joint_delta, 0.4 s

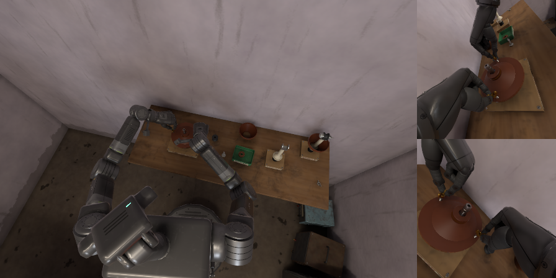R joints 35 12 -42 101 4 -84 39, 524 -50 931, 13 -1 -99, 99 9 13, 0, tips 15 40 124, 17 54 126, 6 45 63, -10 43 56, -22 42 50. L joints 50 22 -38 70 77 -74 -54, 556 94 930, 5 -12 -99, -22 97 -13, 0, tips 15 -40 124, 17 -53 125, 6 -45 63, -10 -43 56, -22 -41 51. Torso joints 363. Base. Camera 17 -142 1988, 42 3 -91, 6 -100 -1

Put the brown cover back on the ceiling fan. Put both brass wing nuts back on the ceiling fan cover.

R490502497493493515503500t501510496i502491496m500500500r500500500l500500500 L493497499488499509486500t502492497i501508497m500500500r500500500l501501500 B500500500
